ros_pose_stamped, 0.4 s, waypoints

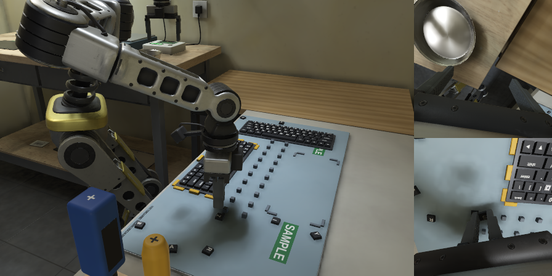R 203 -529 42, 0 0 -100, 44 90 0, 16. L 279 316 236, 0 0 -100, 87 -50 0, 110. Base. Camera -3 -1070 452, 29 86 -43, 95 -32 0
right_pose: {position: {x: 0.2029, y: -0.5292, z: 0.0415}, orientation: {x: 0.226, y: 0.974, z: 0.000, w: 0.000}}
right_gripper: {position: 0.0159}
left_pose: {position: {x: 0.2787, y: 0.3160, z: 0.2362}, orientation: {x: -0.865, y: -0.502, z: 0.001, w: 0.001}}
left_gripper: {position: 0.1100}
base: {forward: 0.0000, left: 0.0000, turn_left: 0.000}

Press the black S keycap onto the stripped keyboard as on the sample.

right_pose: {position: {x: 0.2702, y: -0.4002, z: 0.0415}, orientation: {x: 0.305, y: 0.952, z: 0.002, w: 0.001}}
right_gripper: {position: 0.0150}
left_pose: {position: {x: 0.2786, y: 0.3160, z: 0.2358}, orientation: {x: -0.865, y: -0.502, z: 0.001, w: 0.001}}
base: {forward: -0.0001, left: 0.0000, turn_left: 0.000}
